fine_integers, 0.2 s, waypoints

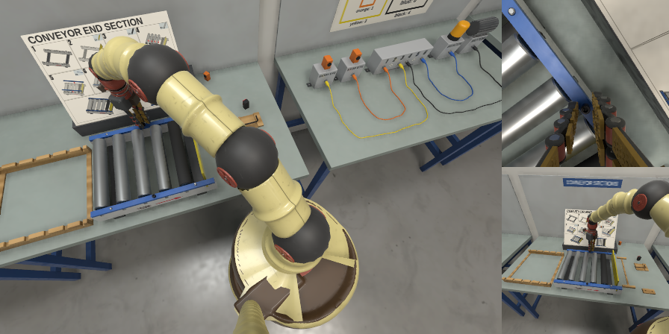R 774 130 109, -1 0 -100, 58 -82 0, 19. Base. Camera 30 154 905, 34 -28 -90, -62 -78 1
77396,12953,10941,-29929,-9542,87,1904,0,0,0

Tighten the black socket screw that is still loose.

77457,12975,11209,-27122,-15832,47,1908,-3,-21,-2
